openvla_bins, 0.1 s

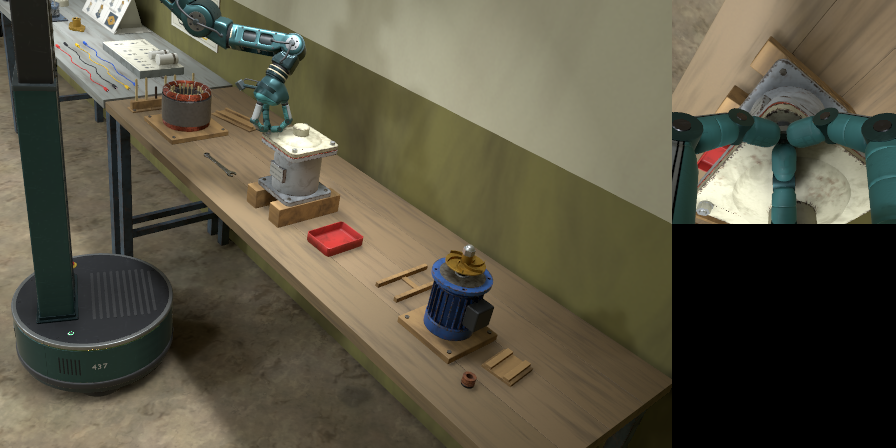R -192 -265 1886, -12 85 51, 67 -31 68, 8, tips 0 -12 136, 10 6 136, -11 6 137. Base. Camera 986, 13 -85 -51

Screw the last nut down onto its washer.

128 128 128 128 132 131 0 128 129 128 127 128 127 129 128 127 128 128 128
